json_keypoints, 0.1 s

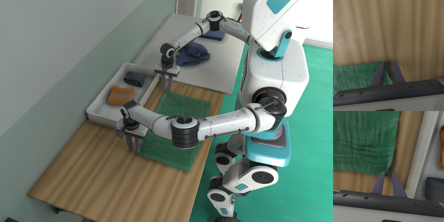R 522 -189 814, -1 0 -100, 100 -6 -1, 26. L 550 270 813, 0 0 -100, 100 -6 0, 26. Base. Camera 242 941 1788, 17 -69 -70, -96 -26 3
{"right": {"points": [522.3, -188.7, 933.6, 498.5, -187.6, 813.7, 544.7, -190.5, 813.5]}, "left": {"points": [551.0, 270.4, 933.4, 573.4, 269.1, 813.3, 527.6, 271.7, 813.5]}, "base": [0.0, 0.0, 0.000]}

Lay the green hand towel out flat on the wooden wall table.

{"right": {"points": [540.4, -188.9, 945.5, 517.1, -187.7, 825.5, 563.3, -190.6, 825.4]}, "left": {"points": [568.6, 269.5, 944.4, 591.3, 268.2, 824.3, 545.4, 270.8, 824.4]}}
